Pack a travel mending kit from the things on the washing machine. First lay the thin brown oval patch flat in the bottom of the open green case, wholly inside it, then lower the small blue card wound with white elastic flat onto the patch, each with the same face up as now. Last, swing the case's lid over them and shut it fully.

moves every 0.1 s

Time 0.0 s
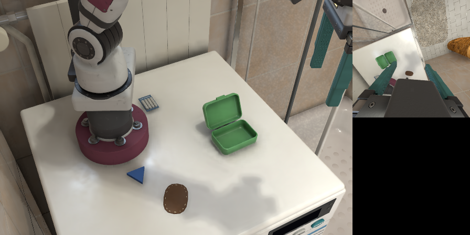C546 R557601367500600500503500400080

hold
R495506500
R487514500500501501500
R477524499
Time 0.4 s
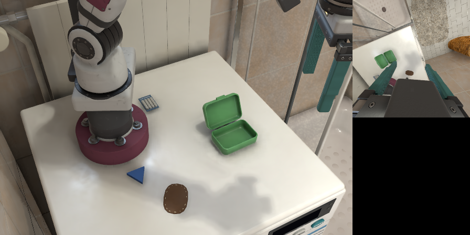C546 R553605367499600500502500400080

R470533499500502502500
R466537499499502502500
R464538499499502502500
R463538500500502502500
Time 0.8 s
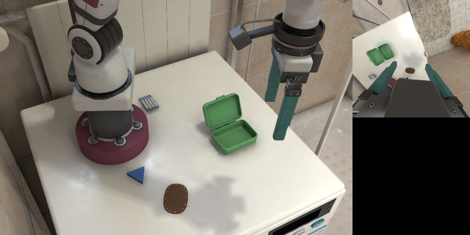C546 R539621366497600499499499400080

R463538500500503503500
R463539499
R464539499499502503500
R464538499499502503500
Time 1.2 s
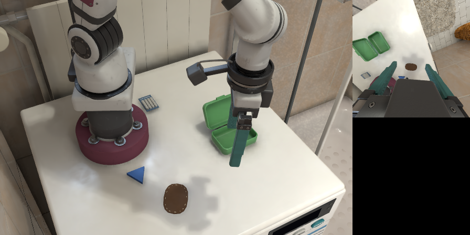C546 R523638366494600499495499400080

R464538500500502503500
R464538500500503502500
R464538499499503502500
R466539499499502503500
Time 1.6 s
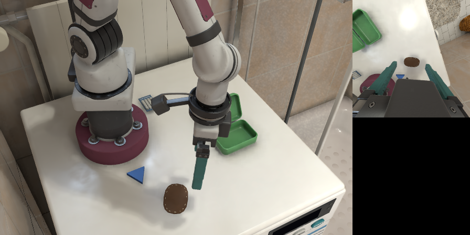C546 R508655365492600499492498400080

R468539499
R476535499499501502500
R485529500
R493518500
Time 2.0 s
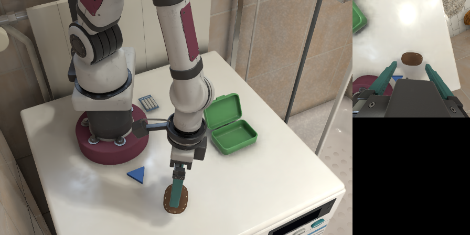C546 R499669365489599499491498400080

R498507500500500500500
hold
hold
R501508501
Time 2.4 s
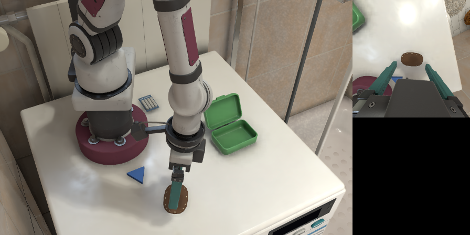C546 R499670365490599499490498400080

R501516502
R501517502
R501513501
R500511500
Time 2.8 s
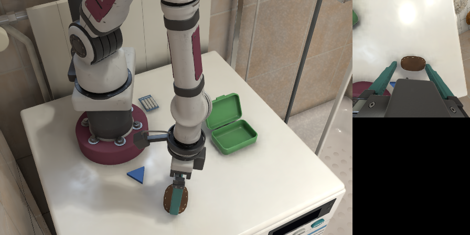C546 R499677366489599499490498400080

R500509500500501500500
R500505500
R500503500500500500487
hold
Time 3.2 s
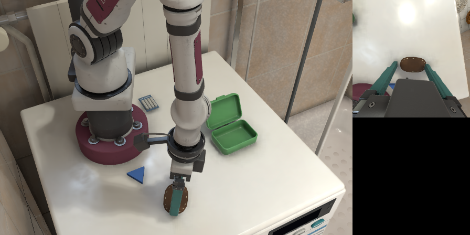C546 R499678366489599499490498401077

R500503500
hold
R500503501500500500496
hold
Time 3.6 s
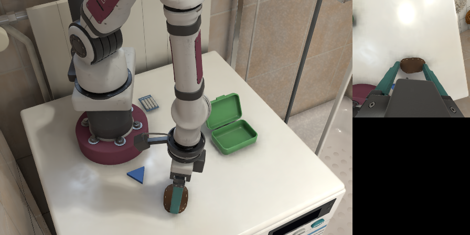C546 R499678366489599498489497401064

R500503501501500500496
hold
R500503501500499500493
hold
